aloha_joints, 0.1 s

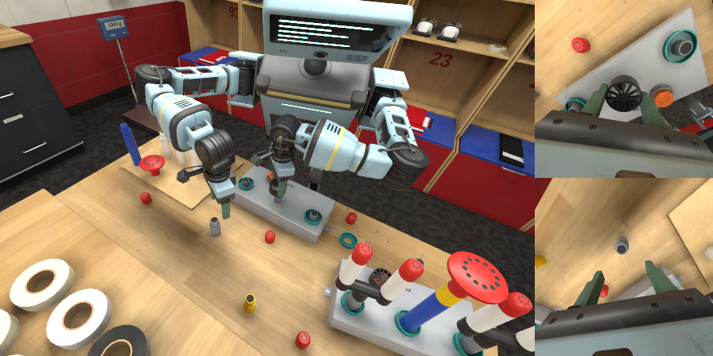R joints 138 38 -104 100 -80 83 -72, 532 -181 132, 0 0 -100, -73 -68 0, 72. L joints 122 8 -85 107 90 -96 36, 400 -35 126, 1 1 -100, -89 -45 -1, 55. Torso joints 299. Base. Camera 965 24 705, -71 -12 -70, -23 97 7
[2.136, 0.145, -1.483, 1.868, 1.564, -1.667, 0.622, 0.50, 2.400, 0.658, -1.809, 1.749, -1.400, 1.451, -1.263, 0.66, 0.299, 0.000, 0.000, 0.000]

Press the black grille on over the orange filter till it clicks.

[2.139, 0.062, -1.496, 1.898, 1.571, -1.654, 0.734, 0.42, 2.398, 0.658, -1.811, 1.750, -1.402, 1.448, -1.262, 0.66, 0.300, 0.000, 0.000, 0.000]
